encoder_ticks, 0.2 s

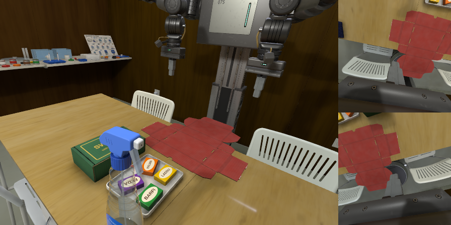R joints 99 22 -110 126 -71 -3 17, 405 -152 279, 0 0 -100, -8 -100 0, 0. L joints 101 36 -115 123 -70 -2 -10, 434 244 277, 0 0 -100, -8 -100 0, 0. Torso joints 859. Base. Camera 1119 316 457, -76 -50 -42, -57 82 7
3174,2293,792,3483,1237,2013,2244,0,3201,2455,738,3450,1257,2023,1936,0,859,0,0,2048

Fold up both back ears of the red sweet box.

3178,2293,793,3485,1237,2015,2246,0,3202,2456,742,3450,1253,2026,1937,1,836,0,0,2048
